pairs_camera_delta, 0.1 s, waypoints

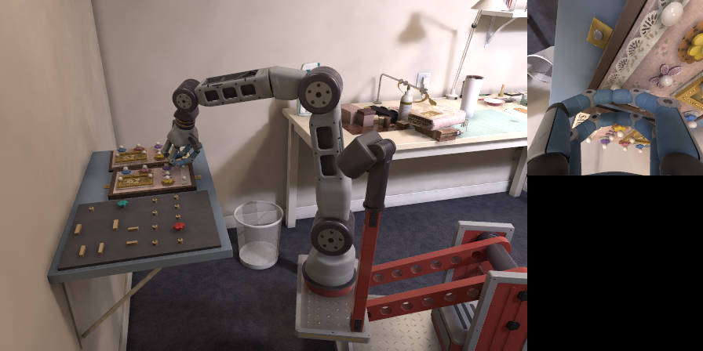R -276 -44 1286, -25 74 63, -72 29 -63, 0, tips 19 -8 128, 18 3 128, -18 6 131, -18 -6 130. Base. Camera 1382, 0 -90 -44

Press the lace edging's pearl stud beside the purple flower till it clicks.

position x=-1 y=+14 z=+7 rotation rx=-0.4 ry=+0.4 rz=-0.6 grip=+1 thumb thumb_x=+0 thumb_y=+2 thumb_z=+1 index index_x=+0 index_y=-5 index_z=+1 middle middle_x=+0 middle_y=-5 middle_z=-3 ring ring_x=+0 ring_y=+5 ring_z=-3 | base forward=+1 left=+0 turn_left=+0.0
